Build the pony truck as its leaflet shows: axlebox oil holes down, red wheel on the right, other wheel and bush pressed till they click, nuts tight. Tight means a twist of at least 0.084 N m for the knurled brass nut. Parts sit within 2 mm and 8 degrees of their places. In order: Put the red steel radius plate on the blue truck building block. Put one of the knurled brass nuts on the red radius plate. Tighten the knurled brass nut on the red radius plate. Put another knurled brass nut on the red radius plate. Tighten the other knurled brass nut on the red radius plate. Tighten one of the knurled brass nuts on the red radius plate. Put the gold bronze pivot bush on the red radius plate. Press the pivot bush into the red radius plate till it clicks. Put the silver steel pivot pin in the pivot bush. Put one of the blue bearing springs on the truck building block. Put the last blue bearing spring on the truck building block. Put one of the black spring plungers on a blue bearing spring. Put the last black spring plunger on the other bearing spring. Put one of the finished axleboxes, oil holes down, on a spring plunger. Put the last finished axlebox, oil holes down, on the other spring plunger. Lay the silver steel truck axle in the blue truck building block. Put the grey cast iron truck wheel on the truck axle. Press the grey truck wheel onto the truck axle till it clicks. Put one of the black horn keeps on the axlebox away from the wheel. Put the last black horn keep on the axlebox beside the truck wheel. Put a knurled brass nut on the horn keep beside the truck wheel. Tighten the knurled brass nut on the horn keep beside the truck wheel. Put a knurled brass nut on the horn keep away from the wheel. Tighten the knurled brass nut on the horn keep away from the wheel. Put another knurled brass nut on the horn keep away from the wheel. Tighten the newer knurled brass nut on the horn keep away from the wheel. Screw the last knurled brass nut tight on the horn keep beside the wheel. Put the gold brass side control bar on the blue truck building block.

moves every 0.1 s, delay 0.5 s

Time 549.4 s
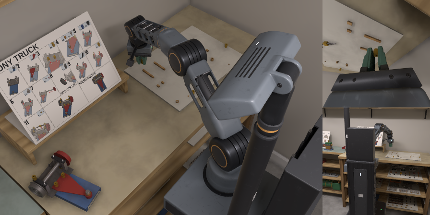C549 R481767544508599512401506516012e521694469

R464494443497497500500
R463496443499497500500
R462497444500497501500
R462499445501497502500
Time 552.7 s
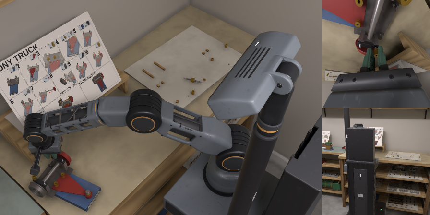C549 R407770432499598520400500495012e489698418

R500502500500515500500
R500502500500521500500
R500502500500524500500
R500502500500523500500
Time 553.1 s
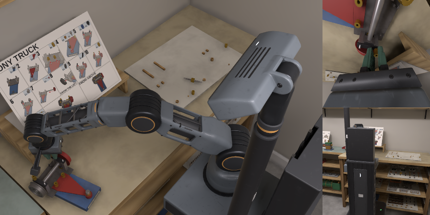C549 R407771433499598519400500497012e489698418

R500502500500518500500
R500502500500513500500
R500502500500507500500
hold
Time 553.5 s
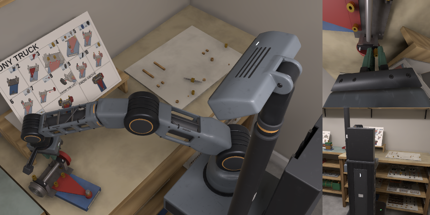C549 R407771433504598519402500521012e488701418

hold
R500502500500500500504
hold
hold
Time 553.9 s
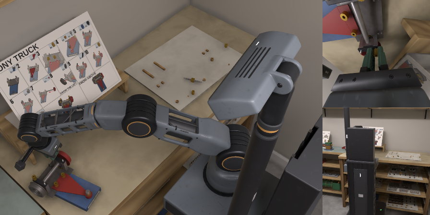C549 R407771433508598518410500543012e486704419

hold
hold
hold
R500499500
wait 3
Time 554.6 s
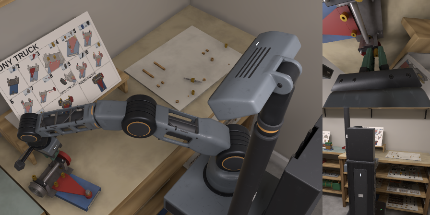C549 R407772433508598518410500544016e486704419

R502499499
R504498499
R507497505
R508496512
R504497512
R497499505
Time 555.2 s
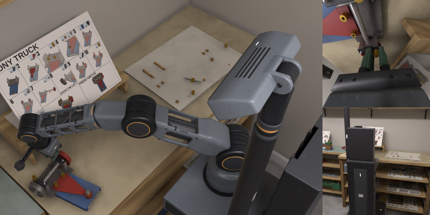C549 R407772433508598518410500544016e486704419

R489503489
R486506476
R491505478
R501503490
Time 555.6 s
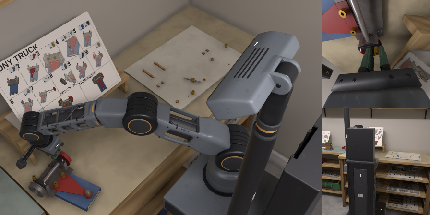C549 R409771435508598518410499544017e487701420

R512497511
R515493525
R509494522
R499497510
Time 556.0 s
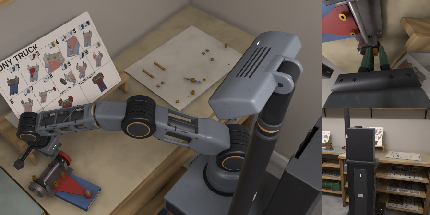C549 R406771431509598518410500544017e485706418

R488502489
R485506475
R491505478
R501504491
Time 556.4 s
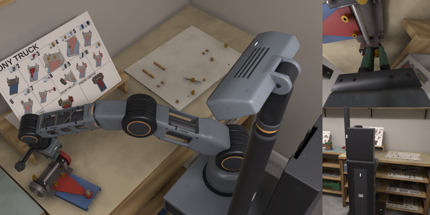C549 R408772432508598518410499543017e487702419

R511498511
R514493524
R509494523
R499497510
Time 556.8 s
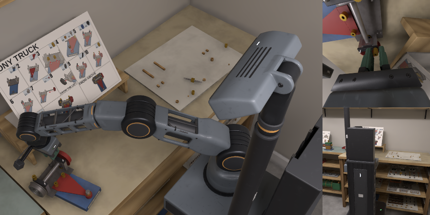C549 R406771431509598518410500544017e485706418

R488503489
R485507475
R491505478
R501503491
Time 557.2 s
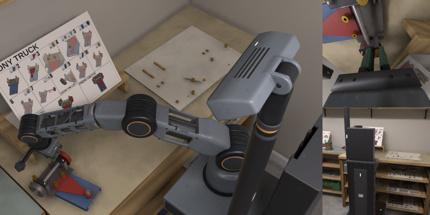C549 R408771433508598518410499543017e487702419

R511498511
R514493525
R509494522
R499496510
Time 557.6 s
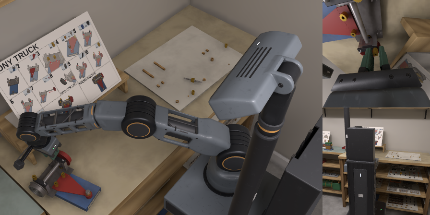C549 R406771431509598518410500544017e485706418

R488503489
R485507475
R491505477
R501503490
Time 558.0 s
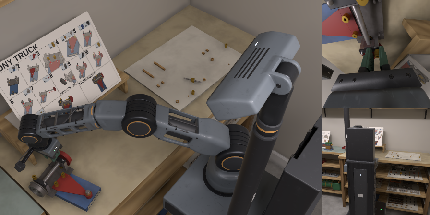C549 R408771433508598518410499543017e487702419

R511497511
R514493525
R508495522
R499497510
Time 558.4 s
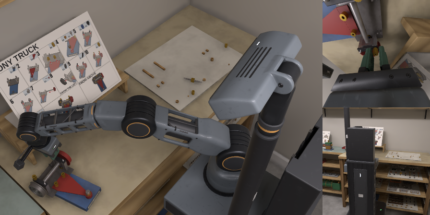C549 R406771431509598518410500544017e485706418

R489503489
R485506476
R490505480
R498503493
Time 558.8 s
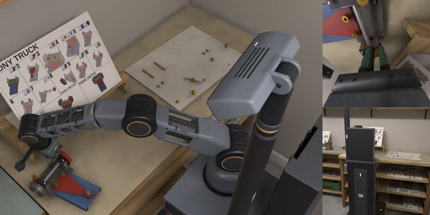C549 R408771432508598518410499543017e487702419

R504499506
R506497511
R504498508
hold
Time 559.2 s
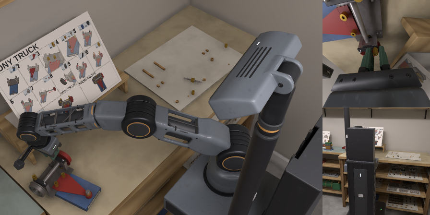C549 R406771431509598518410500544017e485706418

hold
hold
hold
R503500499
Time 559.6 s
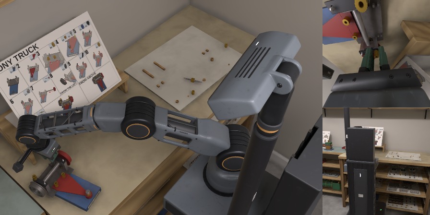C549 R407771432508598518410500544016e486705418

R505500500
R507498506
R508497513
R504497513
R497498506
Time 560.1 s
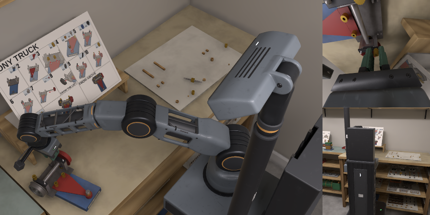C549 R407771432508598518410500544016e486704419

R489503489
R486507475
R491506477
R501503489
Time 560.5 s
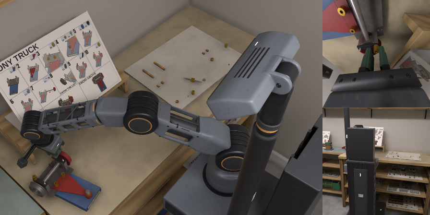C549 R409771435508598518410499544017e488701420

R511497511
R515493525
R509495523
R499498511
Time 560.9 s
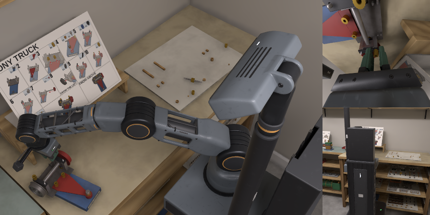C549 R406772430508598518410500544016e485706418

R489503490
R486506475
R491505477
R501503489
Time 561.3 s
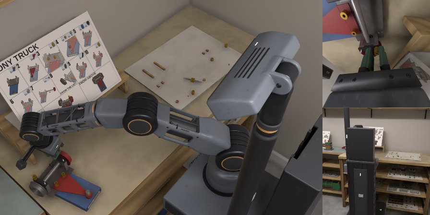C549 R409771435507598518410499543016e487702419

R511497511
R515493525
R509494523
R499498511
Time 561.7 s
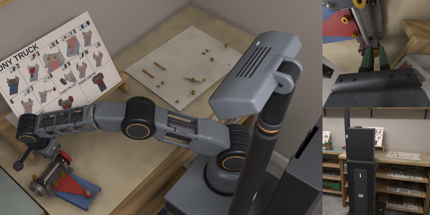C549 R406772430509598518410500544016e485706418

R489503489
R486507475
R490505479
R498503492
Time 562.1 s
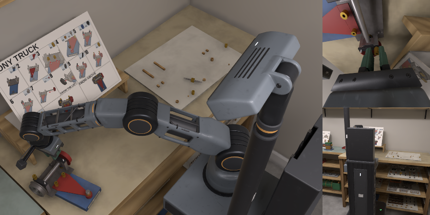C549 R409771435507598518410499543016e487702419

R505498506
R507497511
R505498508
hold
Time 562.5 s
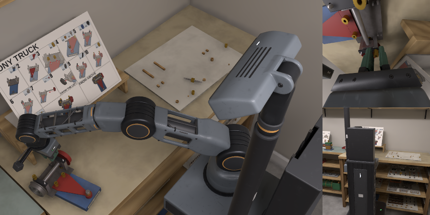C549 R406772430508598518410500544016e485706418

hold
hold
hold
R502499499
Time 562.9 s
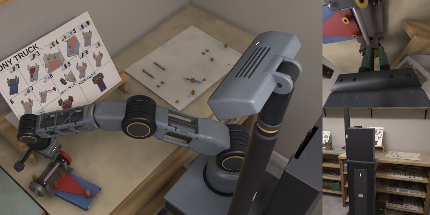C549 R407772432508598518410500544016e486704418

R504499500
R507497506
R509496513
R505497512
R497499505
